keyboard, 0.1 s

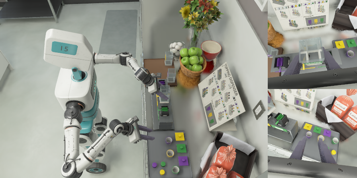R 56 1140 538, 70 70 15, 21 0 -98, 41. L 165 1122 817, 61 79 1, 2 0 -100, 59. Base. Camera 2283, -3 79 61, 100 4 0

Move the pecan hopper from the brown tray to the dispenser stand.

L> f5 s20 x4
